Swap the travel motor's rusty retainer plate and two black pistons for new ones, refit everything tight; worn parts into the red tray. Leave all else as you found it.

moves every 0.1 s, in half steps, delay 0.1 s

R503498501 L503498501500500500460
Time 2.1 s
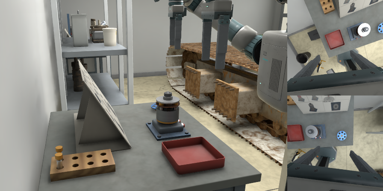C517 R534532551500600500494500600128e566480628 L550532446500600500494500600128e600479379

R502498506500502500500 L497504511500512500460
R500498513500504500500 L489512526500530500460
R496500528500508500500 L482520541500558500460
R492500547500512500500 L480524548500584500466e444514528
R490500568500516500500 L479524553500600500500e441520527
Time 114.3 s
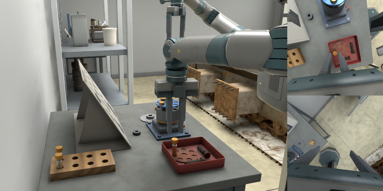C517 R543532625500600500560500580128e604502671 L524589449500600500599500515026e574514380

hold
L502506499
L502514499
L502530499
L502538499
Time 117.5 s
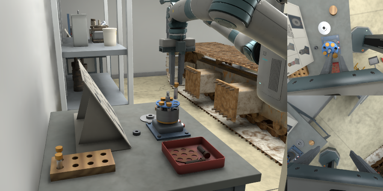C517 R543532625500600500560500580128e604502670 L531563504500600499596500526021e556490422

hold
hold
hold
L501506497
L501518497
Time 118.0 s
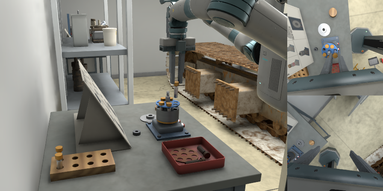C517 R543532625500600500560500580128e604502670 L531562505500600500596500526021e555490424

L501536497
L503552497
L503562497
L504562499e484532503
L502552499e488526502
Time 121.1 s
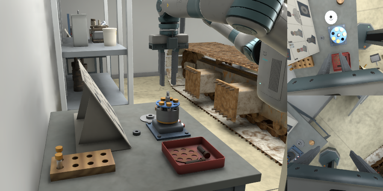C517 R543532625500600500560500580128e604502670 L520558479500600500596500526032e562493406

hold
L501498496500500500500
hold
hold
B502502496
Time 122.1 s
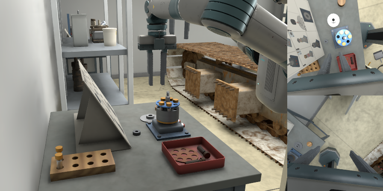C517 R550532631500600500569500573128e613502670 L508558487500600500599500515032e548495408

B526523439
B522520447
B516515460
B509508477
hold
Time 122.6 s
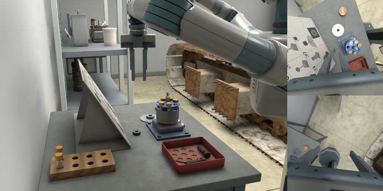C517 R562532639500600500581500558128e634503664 L494559506500600500600500496032e515494422

hold
hold
hold
hold
hold
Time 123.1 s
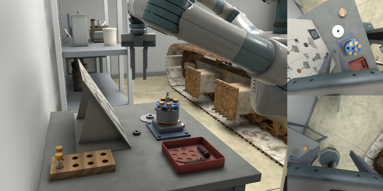C517 R563532640499600500582501558128e636502664 L494558506500600500600500495032e513494423

hold
hold
L494498473500494500500
L483498445500486500500
L468498412500472500500
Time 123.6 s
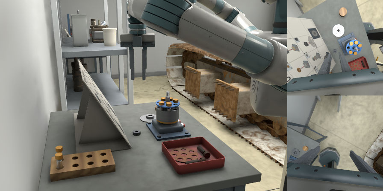C517 R563532640500600500582500558128e635502664 L493558504500600500600500497032e513494422

L460498391500460500500e524510421
L453498383500454500500e527510418
L450498381500452500500e528512422
L449498384500452500500e526516429
L447498385498452501500e526516437
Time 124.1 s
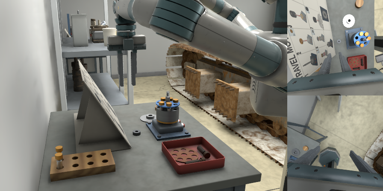C517 R563532639500600500582500558128e635502664 L483558481500600500596499528032e518497405

L443498386498452501500e524516444
L441498386498452501500e522516451
L439498387498452501500e520516458
L441498391498454501500e515516468
L445498406499460503500e510512478
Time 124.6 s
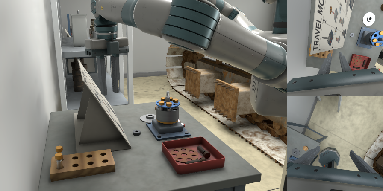C517 R563532639500600500582500558128e635502664 L470558456501600500579499561032e524501392

L456498426499470503500
L475498453
L489498478500494500500
L498498494500498500500
L502498499
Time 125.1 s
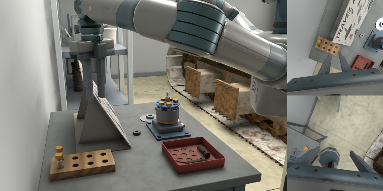C517 R563532639500600500582500558128e635502664 L462558444500600500568500574032e526503388

hold
L500496500
L484486495500494500500
L460478487498486501500
L428482478498474501500
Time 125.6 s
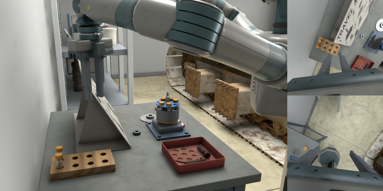C517 R563532639500600500582500558128e635502664 L460557443500600500566500575032e526502389

L405498471500462500500
L397522467501454502500e454510569
L402548468501452502500
L423574474499452503500
L445598479499452503500
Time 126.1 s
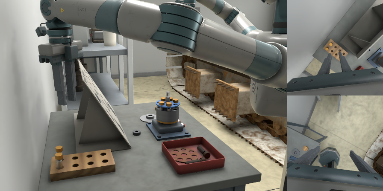C517 R563532639500600500582500558128e635502664 L440561437501600500541499591032e518503401

L466614485499450503500
L480616490499452503500e484552503
L492602494499460503500e487544500
L497580499501472502500e493534498
L502548499501484502500
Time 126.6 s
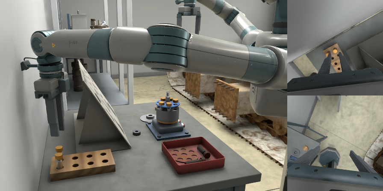C517 R563532639500600500582500558128e635502664 L433584435500600499507501600032e513514404

hold
L502504499500498500500
hold
L502498499
L502500499
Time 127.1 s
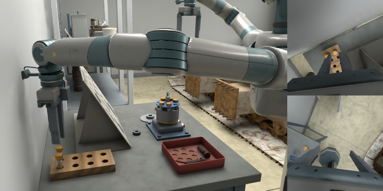C517 R563532639500600500582500558128e635502664 L433589435500600499502501600032e512517404

L500506500
L497514499
L497528499
L500538500
L502534499
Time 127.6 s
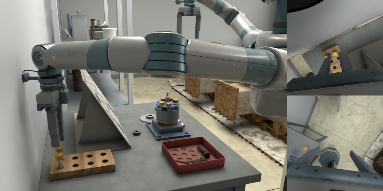C517 R563532639500600500582500558128e635502664 L433592435500600499502501600032e512519404

L504522499
hold
L504502499500500500480
hold
hold
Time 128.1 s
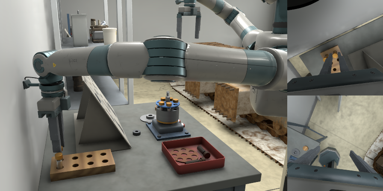C517 R563532639500600500582500558128e635502664 L433596435500600499502501600021e512521404

hold
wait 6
L502472499
L504444499
L505412503501510502500e505458509
L511396503501520502500e505452509
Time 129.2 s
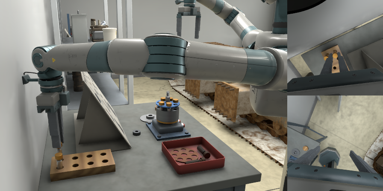C517 R563532639500600500582500558128e635502664 L433591435500600499502501600020e512520404

L521388506500532500500e512450505
L535390510500540500500e515452495
L558404517500546500500e524452478
L581422525500548500500
L604448532499548498500
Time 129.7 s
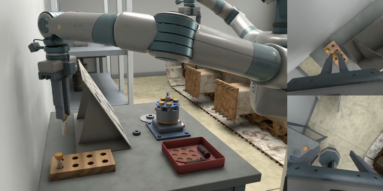C517 R563532639500600500582500558128e635502664 L440569438499600499529501596020e516508401

L618472536501550497500
L626488540501550497500e540494441
L628496542501552497500e536496449
L628496548501552497500e530496461
L626498553501552497500e523498472
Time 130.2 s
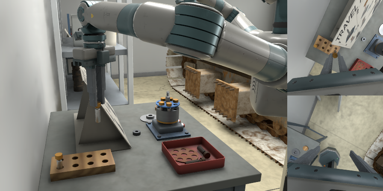C517 R563532639500600500582500558128e635502664 L465563446499600499563501577020e526504388

L620498561501550497500e512496486
L616498570501550497500e503492501
L607498582501552497500e491486519
L600498590499552498500e482482535
L590496600499552498500e471478553
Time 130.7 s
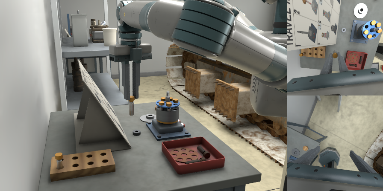C517 R563532639500600500582500558128e635502664 L491563461499600500588501547020e529502384

L582496606501552497500e465474568
L571498614501552497500
L564498618501552497500
L557498622502552499500
L552496620502550499500e461478609
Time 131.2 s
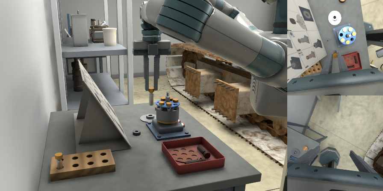C517 R563532639500600500582500558128e635502664 L507563485500600499600500508020e522497400

L546498605502542499500
L536496583502530499500
L524498549502518499500
L512498519
L505498503
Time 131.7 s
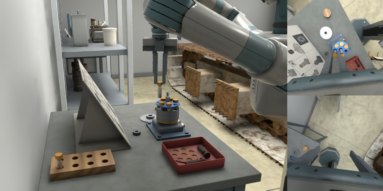C517 R563532640500600500582500558128e635502664 L515562505500600500598500483020e515493419

hold
hold
L499508498
L499520496
L498538494
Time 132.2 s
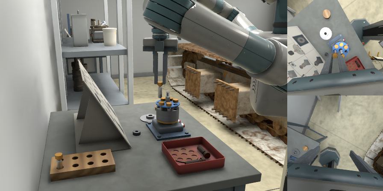C517 R563532640500600500582500558128e635502664 L515563505500600500598500482020e515493420

L498550494
L501560496e487528504
L501562497
L503554497
L501542497
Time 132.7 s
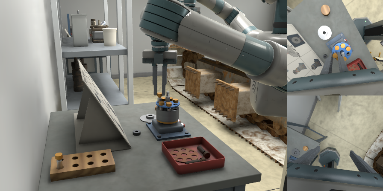C517 R563532639500600500582500558128e635502664 L514575505500600500598500482021e512499420

L501528497
L501516497
hold
hold
hold
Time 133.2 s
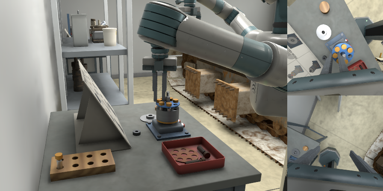C517 R563532640500600500582500558128e635502664 L514581505500600500598500482021e511502420

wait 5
L501498497500500500510
L501498497500500500505
hold
hold
L503482497
L501454497
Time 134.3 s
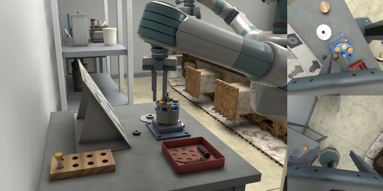C517 R563532640500600500582500558128e635502664 L514581505500600500598500482026e511502420

L499424496500496500500
L500402494500490500500e524448497
L493392485500480500500e529442487
L482392470500470500500e534446475
L462412445500460500500
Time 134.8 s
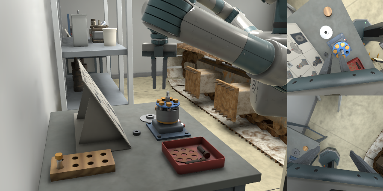C517 R563532640500600500582500558128e635502664 L514565504500600500599500488026e515494419

L441444420500454500500
L427478401500450500506
L420504391500448500500e522524424
L419518389498448501500e523528426
L421524389498450501500e521530433
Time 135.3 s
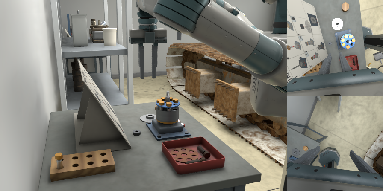C517 R563532639500600500582500558128e635502664 L501554487500600500597500522032e521492405

L421524389499450503500e519534440
L419524389499448503500e518534444
L417524390499448503500e517532453
L417526390500448500500e515530460
L418526392500450500500e509528470
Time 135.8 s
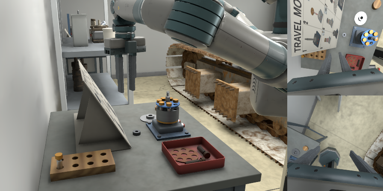C517 R563532639500600500582500558128e635502664 L482559463500600500581500558032e526499390

L417528394498450501500e505528477
L412532400499450503500e496526489
L407538405499448503500e489526499
L404546413499448503500e479526513
L400552422499448503500e470528526
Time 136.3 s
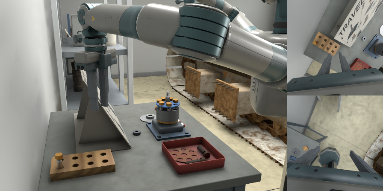C517 R563532639500600500582500558128e635502664 L463566440501600500553499585032e527505385

L397560434499450503500e459532542
L397572446499450503500e450538555
L412578460499454503500
L436578476499462503500
L463562489499474503500
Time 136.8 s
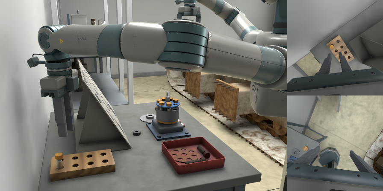C517 R563532639500600500582500558128e635503664 L441581426501600500516499599032e519513393

L482536497
hold
L501500502
hold
hold
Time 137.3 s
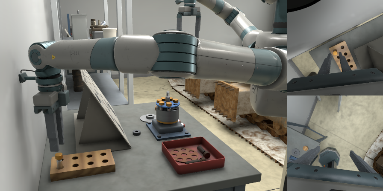C517 R563532639500600500582500558128e635503664 L436589424500600500504500600032e516517396

hold
hold
L503498501
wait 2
L503506501
L502514499
L502530499
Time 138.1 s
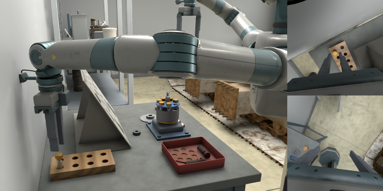C517 R563532639500600500582500558128e635503664 L436589425500600500505500600032e516517396

L502538499
L502534499
L502522499
hold
L504502499500500500480
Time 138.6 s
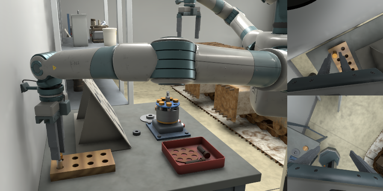C517 R563532639500600500582500558128e635503664 L435596425500600500505500600032e516521396

hold
L502498499
hold
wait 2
L502470499e500482508
L504438501
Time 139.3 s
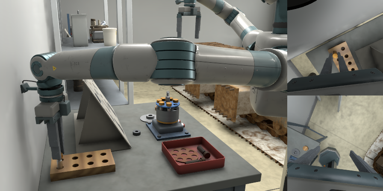C517 R563532639500600500582500558128e635503664 L436596425501600500505500600021e516521396

L513406507501514502500
L528394516500528500500
L547394529500544500500
L566402544500552500500e526450481
L584416555500558500500
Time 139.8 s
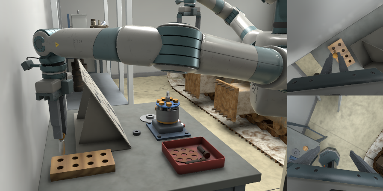C517 R563532639500600500582500558128e635502664 L439579427500600500519500598021e518513394

L598428564499560498500
L604442572499562498500
L608452577499564498500e521476485
L607460582501564497500e518476490
L610466583501564497500e510478499
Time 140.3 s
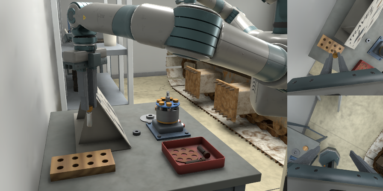C517 R563532639500600500582500558128e635502664 L459563442499600499561501579021e526504388

L609470585501562497500e506480505
L609474585501562497500e500480513
L609476587501562497500e496478520
L609476587501562497500e491478526
L609476587501564497500e488476535
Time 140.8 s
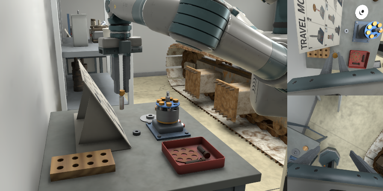C517 R563532639500600500582500558128e635502664 L483557460499600499591501542021e528499388

L609476587501564497500e486472542
L609476587501564497500
L610476589502562499500
L610478589502562499500
L609486587499562498500e477468574
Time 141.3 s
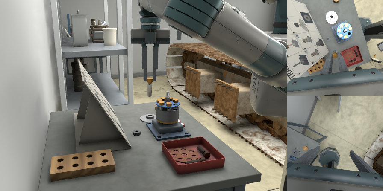C517 R563532639500600500582500558128e635502664 L507552480499600500600501495021e525493397

L605508582499564498500e474478577
L595536575501562497500e468496577
L569560554501552497500e465518557
L541570531501540497500e468532537
L519552513501524497500
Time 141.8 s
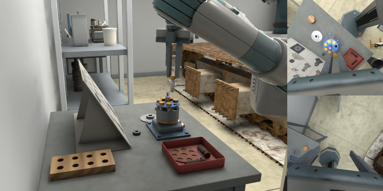C517 R563532640500600500582500558128e635502664 L528555497499600499587501450021e520489412

hold
hold
hold
hold
hold
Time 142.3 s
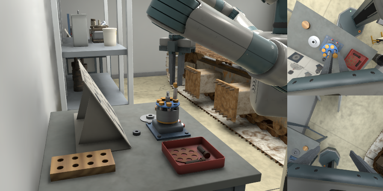C517 R563532639500600500582500558128e635502664 L530562499500600500581500441021e517492415

hold
L501500496
L500500494
hold
L501498496
hold
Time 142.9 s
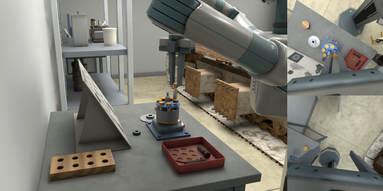C517 R563532640500600500582500558128e635502664 L530562498500600500581500441021e517492414

hold
L503506497
L503518495
L503538495
L501552496
L501562497
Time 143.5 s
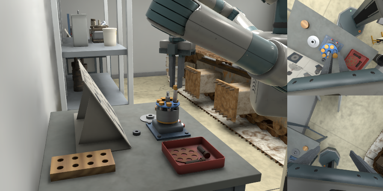C517 R563532640500600500582500558128e635502664 L530565498500600500581500442021e516494414

L501562497
L502554499e485528505
L501540497e490520503
L501528497
L501516497
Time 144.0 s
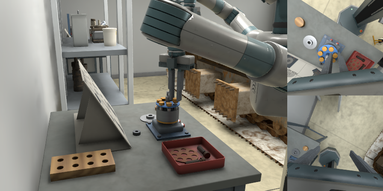C517 R563532640500600500582500558128e635502664 L530578498500600500581500441021e513501416

hold
hold
hold
L501500497500502500510
L501498497500502500505
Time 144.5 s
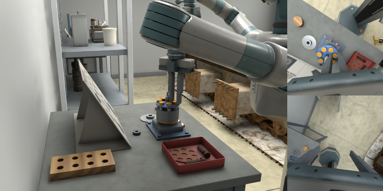C517 R563532640500600500582500558128e635502664 L530581498500600500581500442021e512502416

L500494500
L500472500
L500446500
L500418500
L497406505e520452498
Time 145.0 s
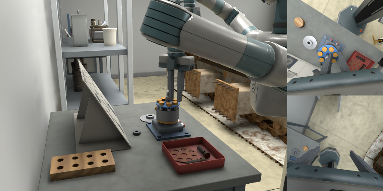C517 R563532640500600500582500558128e635502664 L529577498500600499581500441025e513500416

L482424529e509460522
L467458554e493478552
L452506574e477506572
L446546582500500500528e467528582
L447570584e463542583
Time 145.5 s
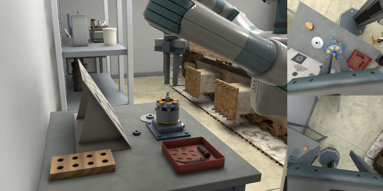C517 R563532639500600500582500558128e635502664 L524564506500600500581500441026e514493422

L448580581e466550584
L448584581e469554583
L449586579
L454592573
L459598563
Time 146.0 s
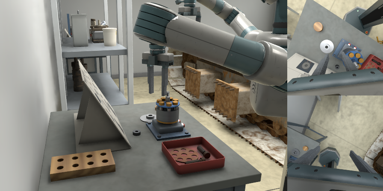C517 R563532640500600500582500558128e635502664 L512581525501600499581499441054e507504441

L470594545
L483580526e489546531
L493550511e493528513
hold
hold
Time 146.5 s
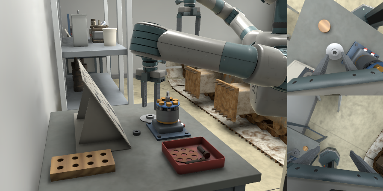C517 R563532640500600500582500558128e635502664 L506600535501600499581499441054e504515452

hold
hold
L501506497
L501514497
L501528497
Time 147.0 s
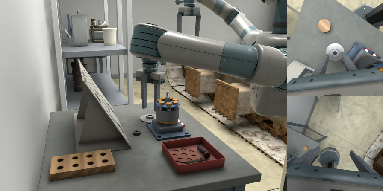C517 R563532640500600500582500558128e635502664 L506601535500600500581500441054e503516452

L501538497
L501540497
L501532497
L501522497
L501514497
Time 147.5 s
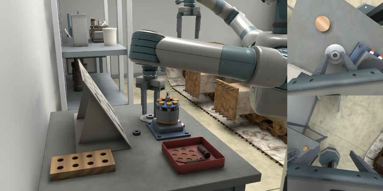C517 R563532640500600500582500558128e635502664 L506609535500600500581500441054e503521452

hold
L501502497501500502473
hold
hold
hold
